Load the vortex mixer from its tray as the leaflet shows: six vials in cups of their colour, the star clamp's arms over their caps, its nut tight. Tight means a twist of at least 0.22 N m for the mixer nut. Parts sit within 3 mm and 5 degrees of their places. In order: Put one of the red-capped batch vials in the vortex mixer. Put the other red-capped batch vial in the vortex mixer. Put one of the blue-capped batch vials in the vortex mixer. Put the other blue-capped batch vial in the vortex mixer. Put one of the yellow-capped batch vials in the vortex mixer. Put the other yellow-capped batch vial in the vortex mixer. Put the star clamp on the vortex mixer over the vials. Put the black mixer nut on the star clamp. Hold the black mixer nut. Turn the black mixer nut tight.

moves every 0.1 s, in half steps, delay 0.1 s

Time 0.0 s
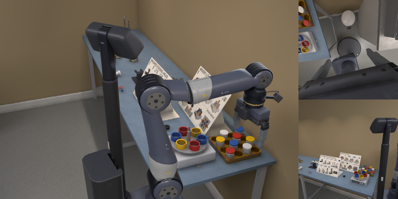C530 R589668475501600500546499411110e505615459

hold
B497502499
B488509498
B477517496
B467524494
B459530493
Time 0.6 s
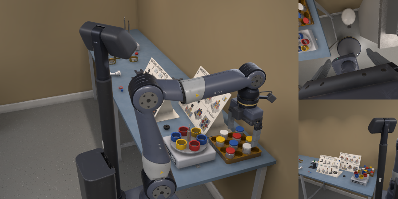C530 R578668476501600500545500410110e494615460

B454534492
B453535492
R500500500 B455533492
B458531493
B464526494
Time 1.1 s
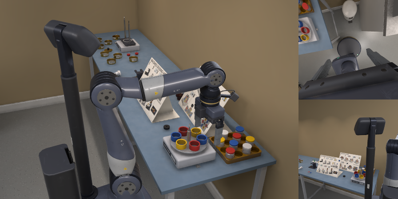C530 R548668479501600500542499409110e464615466

B474519495
B486511497
B496506499
B500509500
B502519499
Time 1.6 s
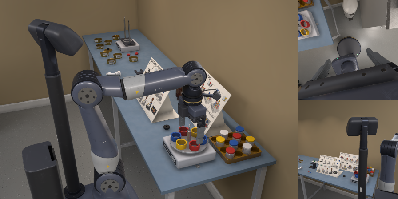C530 R539668481501600500541500409110e455615469

B503532498
B503542497
B503550496
B504556496
B505561496
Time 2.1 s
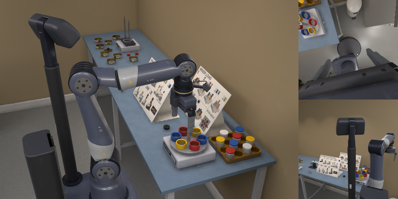C530 R531668502501600500540499408110e447615491

B505565496
B505566496
B505564496
B505560495
B504554496
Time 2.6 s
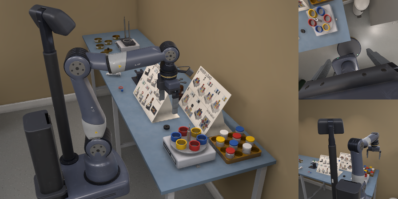C530 R520668535501600499538499408110e435615524

B503550497
B503540497
B502530498
B501520499
B501509499
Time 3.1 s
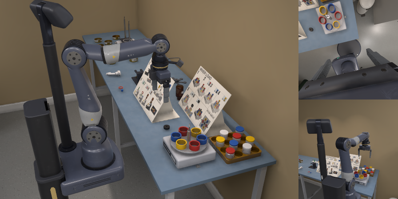C530 R514668553501600499538499407110e429615543

B505505499
B512510499
B521518497
B529526496
B537533495
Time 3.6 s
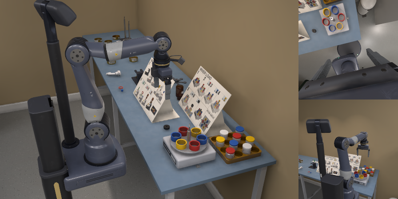C530 R518668561501600500537500407110e434615554

B542537495
B545540494
B548542494
B547541494
B546540494
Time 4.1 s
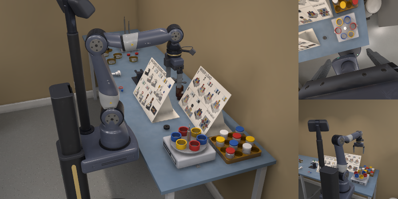C530 R534668590501600500535499406110e449615583

B542538494
B536533495
B530527496
B523520497
B514512498
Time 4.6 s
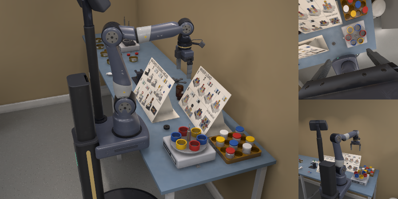C530 R546668610501600499533499406110e461615605

hold
hold
hold
hold
R510510494
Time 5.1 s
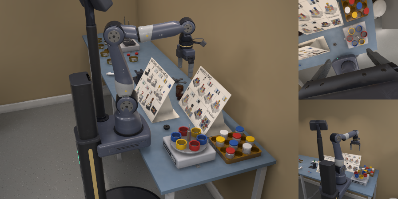C530 R547668611501600500533499406110e462615606

R522522485501500502500
R540542473
R557560463
R569572456
R578580451500500500460
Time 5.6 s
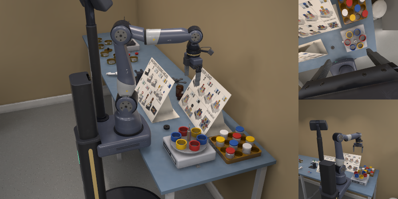C530 R559681603500600500533500406110e475615607

R580582447499500498460
R578582448499500498460
R578584448
R579584450
R578588451499500498460
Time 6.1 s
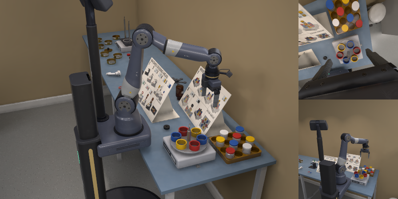C530 R581704589499600500533501406096e501620602

R573590451499500498467
R568594454
R564598459
R557606463
R550610467
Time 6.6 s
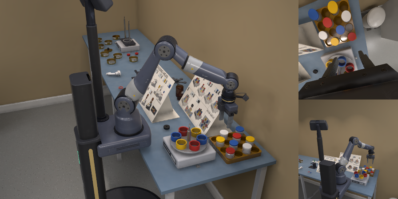C530 R599731577499600500533500406063e525633594

R537604476
R523596484
R512566493
R503542498
R500518500
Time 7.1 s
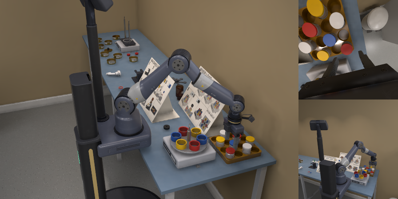C530 R605753573500600500533500406063e537645590

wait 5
R497498499
hold
hold
hold
R501510506
R505524509
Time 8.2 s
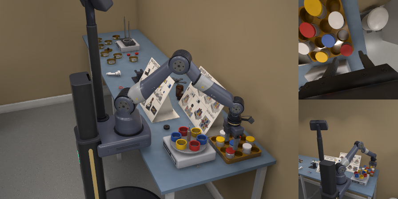C530 R605754573500600500533500406063e538646590

R505544509
R502556503
R499550503
R498532501
R498516501
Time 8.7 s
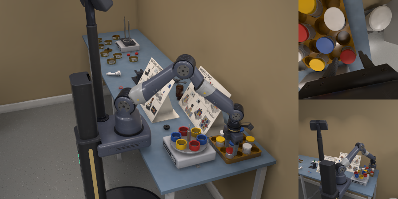C530 R606766575500600500533500406063e543652589

hold
hold
R497498499500500500472
hold
hold
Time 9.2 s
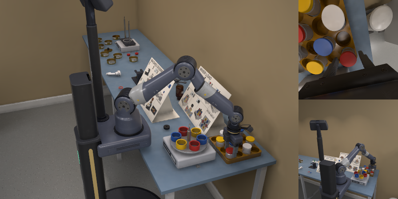C530 R606767575500600500533500406055e544653589

hold
hold
hold
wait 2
R498484501
R498462501
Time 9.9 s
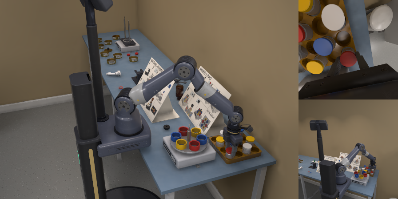C530 R606766575500600500533500406045e543652589

R495428503
R487402505
R464392518
R438400533
R415418549
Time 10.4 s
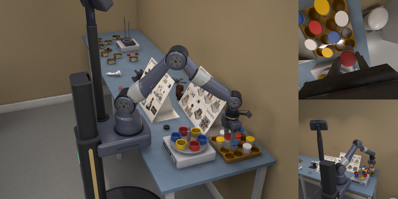C530 R599742579500600500533500406045e529636594

R397438557
R390460561
R386474563
R383484565
R382490563
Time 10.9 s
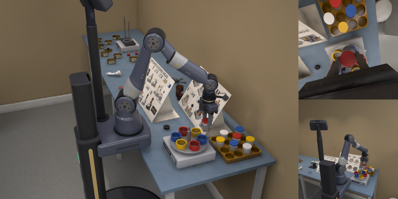C530 R570731596500600500533499406045e503620603

R389498559
R407508551
R435518535
R463520519
R486514508
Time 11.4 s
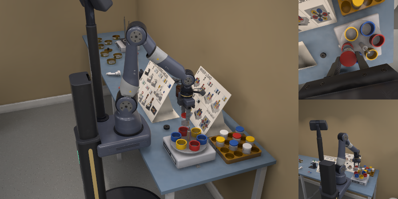C530 R548734608500600500533500406045e487616607

hold
hold
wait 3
R502500499
hold
hold
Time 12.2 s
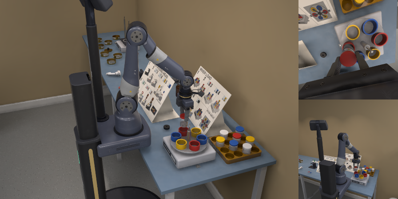C530 R548734608500600500533500406045e488616607

R499500498
hold
R499502498
R499510498
R499520498
R499532498
R499538498
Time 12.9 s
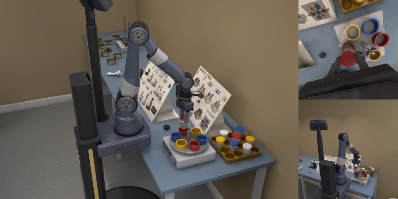C530 R548739608500600500533500406045e492617607

R500538500
R500536500
R500528500
R499516498500500500511
hold
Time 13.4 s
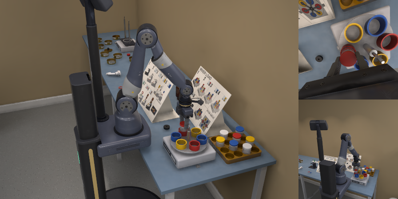C530 R548748608500600500533500406046e500619607

hold
R500500500
hold
hold
hold
R500484500
